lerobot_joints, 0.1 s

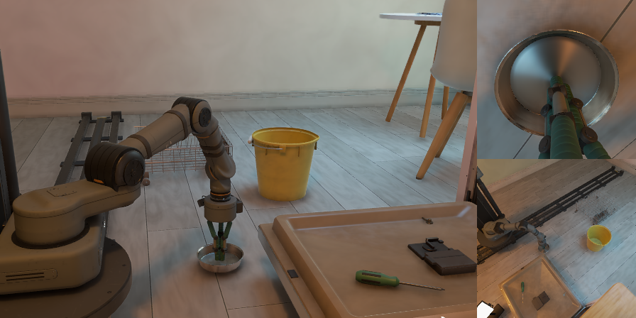R joints -32 -15 69 82 -9 33 54, 482 387 33, -1 -1 -100, -26 -96 1, 2. Torso joints 72. Base. Camera 252 -984 808, 19 93 -31, 98 -20 1
{"j1.pos": -31.5, "j2.pos": -15.1, "j3.pos": 69.4, "j4.pos": 82.5, "j5.pos": -8.5, "j6.pos": 33.2, "j7.pos": 53.5, "grip.pos": 2, "t1.pos": 71.7, "forward.pos": 0.0, "left.pos": 0.0, "turn_left.pos": 0.0}

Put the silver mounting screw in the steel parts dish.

{"j1.pos": -31.5, "j2.pos": -15.2, "j3.pos": 69.5, "j4.pos": 82.4, "j5.pos": -8.5, "j6.pos": 33.2, "j7.pos": 53.5, "grip.pos": 0, "t1.pos": 71.7, "forward.pos": 0.0, "left.pos": 0.3, "turn_left.pos": 0.0}
